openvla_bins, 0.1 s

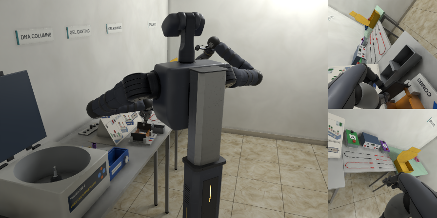R 231 -237 1759, 0 94 33, -46 -29 84, 96, tips 15 -12 123, 21 106 124, 4 106 125, -13 107 122, -28 104 102. L -123 91 1736, -31 82 48, -21 43 -88, 0, tips 15 -38 124, 17 -54 126, 7 -45 62, -10 -43 56, -22 -42 51. Base. Camera 750, 0 -94 -33

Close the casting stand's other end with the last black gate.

128 128 128 128 128 128 255 128 128 128 128 128 128 128 128 128 128 128 128 128 128 128 128 129 128 128 128 128 0 128 128 128 128 128 128 128 128 128 128 128 128 128 128 128 128 128 128
